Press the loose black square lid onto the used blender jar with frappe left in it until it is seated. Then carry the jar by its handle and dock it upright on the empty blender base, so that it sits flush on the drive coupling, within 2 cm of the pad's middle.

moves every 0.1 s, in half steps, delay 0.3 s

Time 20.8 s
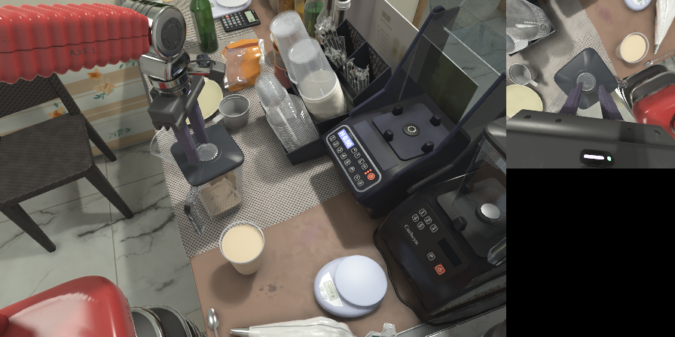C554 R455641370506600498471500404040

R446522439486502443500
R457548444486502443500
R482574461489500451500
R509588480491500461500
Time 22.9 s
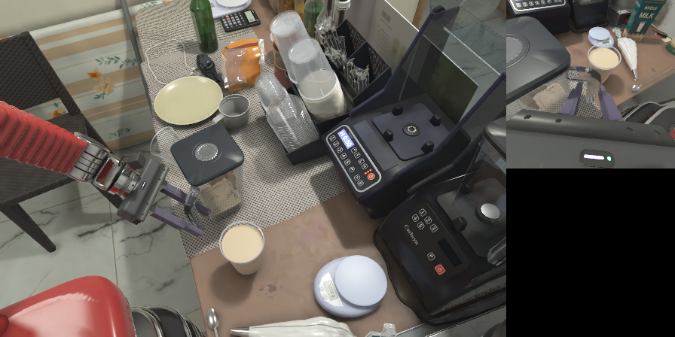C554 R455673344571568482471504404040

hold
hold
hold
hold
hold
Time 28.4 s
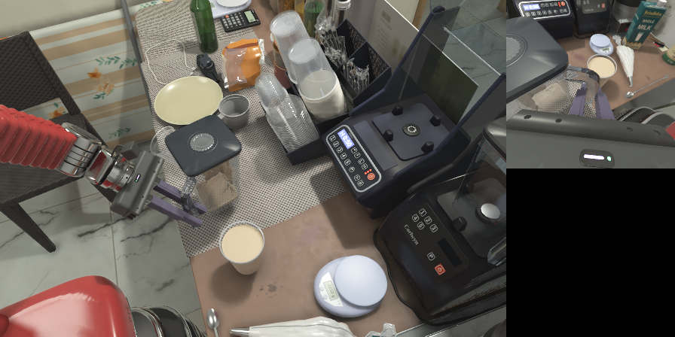C554 R456663343571568484476502403020

R501384503506504496500
R508380501506506496500
R523384497506508496500
R549398493506508496500
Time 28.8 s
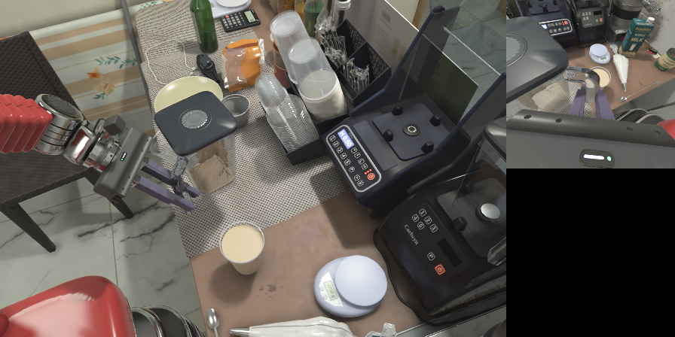C554 R455644343571569484475503403020

R569416491506510496500
R586440488504510495500
R598460487505508493500
R603476485507508494500
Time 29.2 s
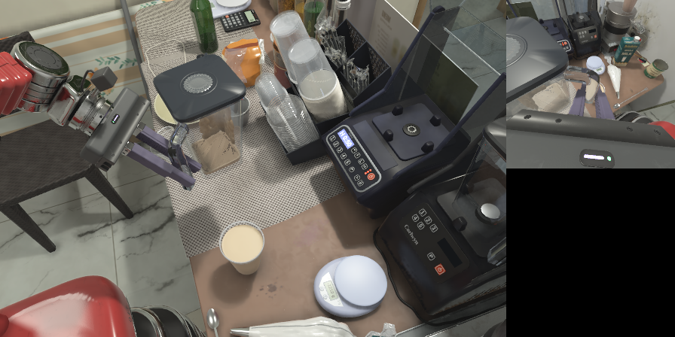C554 R465621341569569480469503405020

R605482485506508496500
R605484490506508496500
R606484492504508495500
R605488501506508496500
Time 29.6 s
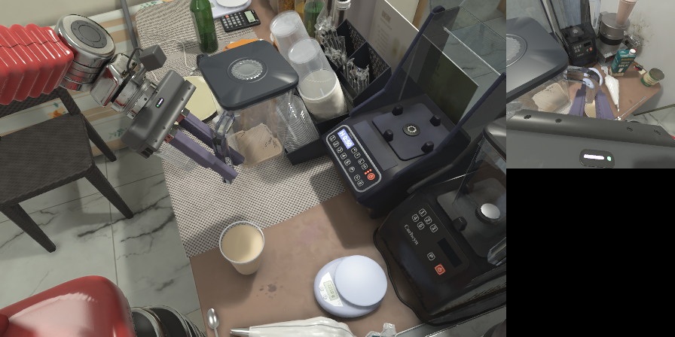C554 R483616338568569476463504407020

R605492509506508496500
R607494521507506494500
R607498530505504493500
R607502539
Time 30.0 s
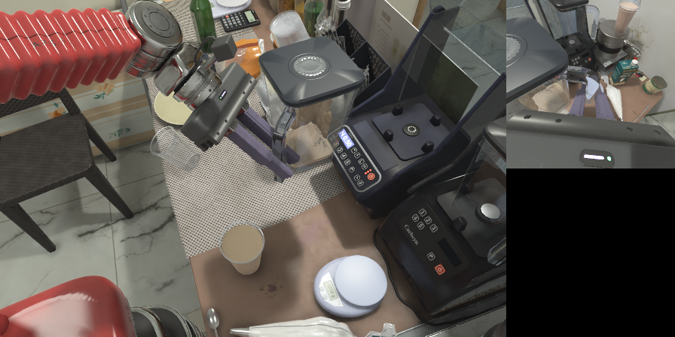C554 R505614337566569471457503410020

R608506543
R608506548506498496500
R606506547
R600504546
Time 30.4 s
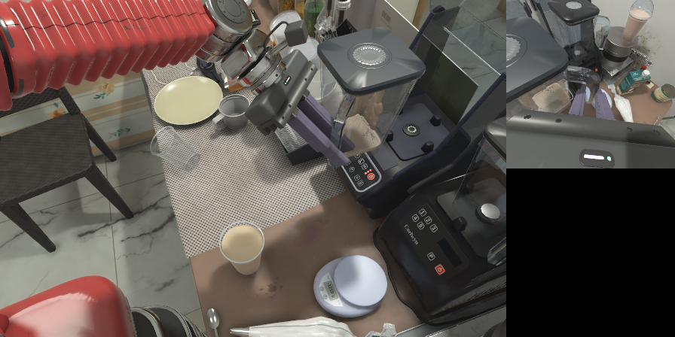C554 R528615343565569468453503412020

R593504541
R578502537
R561500529
R546498525
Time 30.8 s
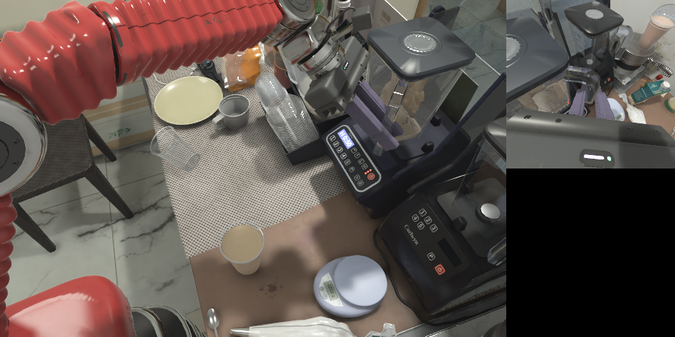C554 R549617351565569468453503412020

R535498520
R520496513
hold
hold
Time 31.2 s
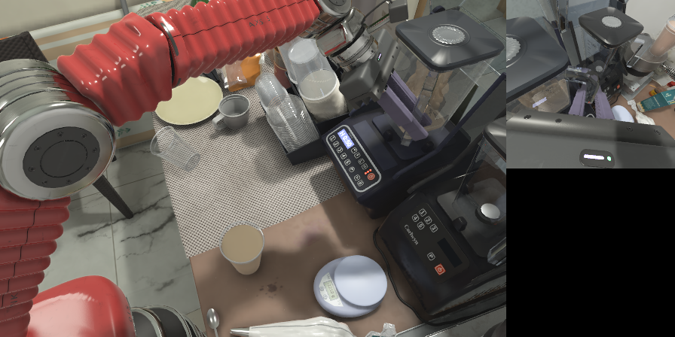C554 R562618357565569469454503411020

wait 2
R499492502506500496500
R497494501
R494496499
R490500498
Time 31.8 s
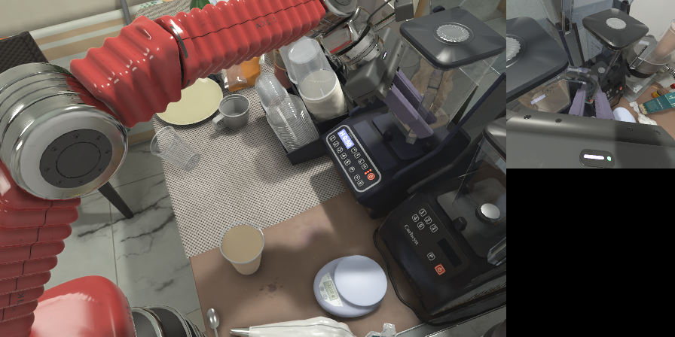C554 R564619358566569469454504411020

R492500499
R494502499
R497502501
R499504502
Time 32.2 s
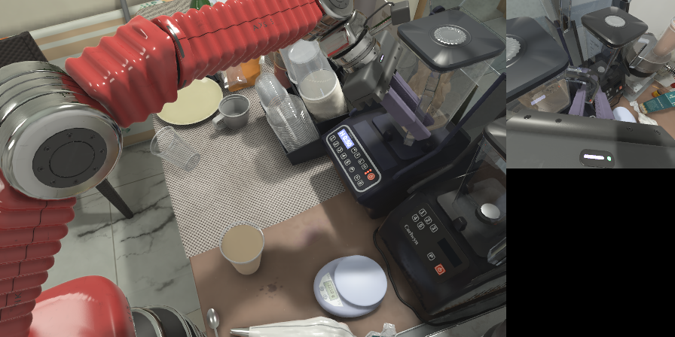C554 R562620357566569469454504411020

R499504502506500496500
R499504502
R499504502
R499506502
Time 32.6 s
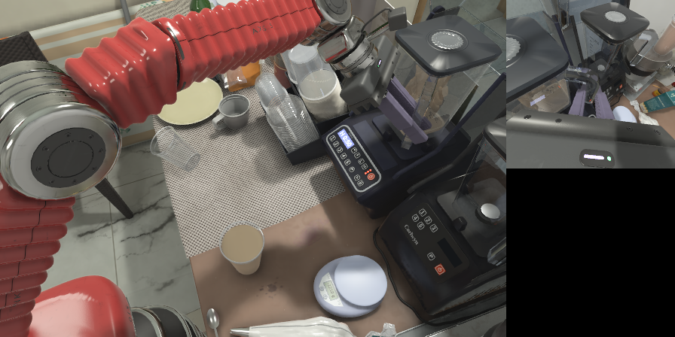C554 R562622357566569469454504411020

R499504502
R499504502
R499504502
R500504500
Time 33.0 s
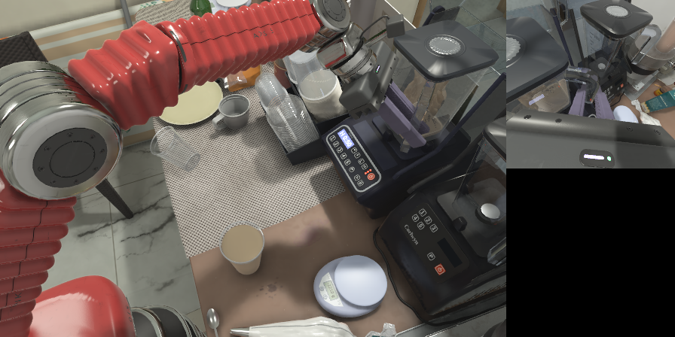C554 R562625357566568469454504411020

R497504501
R497504501
R497508501
R499512502
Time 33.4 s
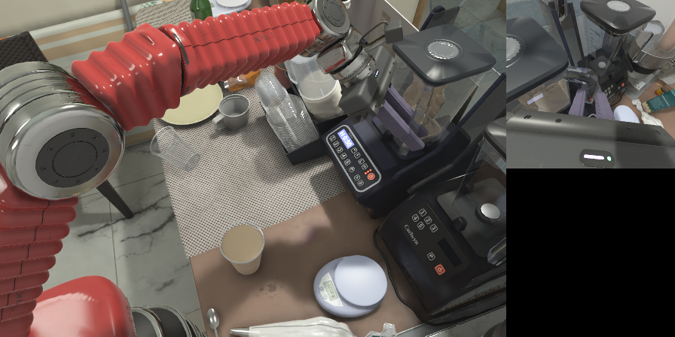C554 R562627357567568470454505411020

R499494502503500499500
hold
R500494500503500499500
hold
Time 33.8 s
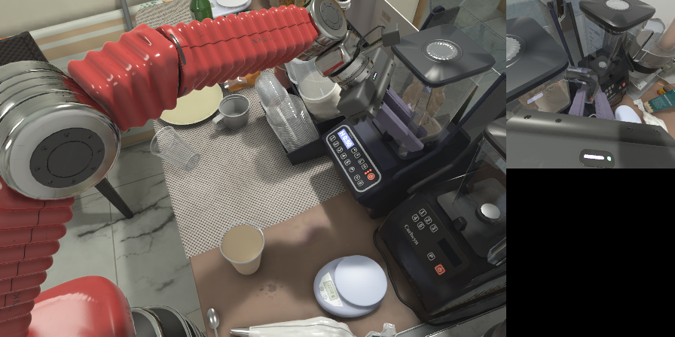C554 R562627357567568470454507411020

hold
hold
R498494499505500498500
hold
hold
